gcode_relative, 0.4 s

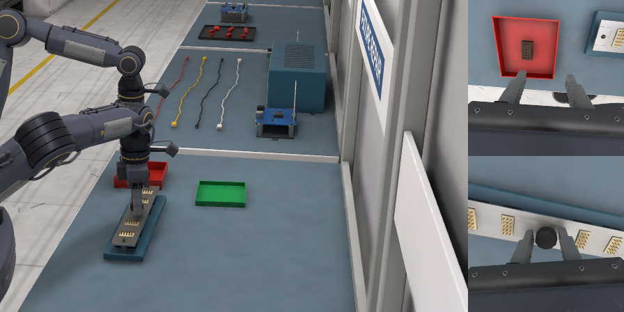R 484 -27 62, 1 0 -100, 8 -100 0, 38. L 478 229 127, 0 0 -100, -21 -98 0, 60. Camera 470 -1727 886, 13 92 -38, 99 -13 3

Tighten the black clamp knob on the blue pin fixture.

T1 G91 G1 X0.0 Y0.0 Z0.0 A0.0 B0.0 C-5.5 S1.5
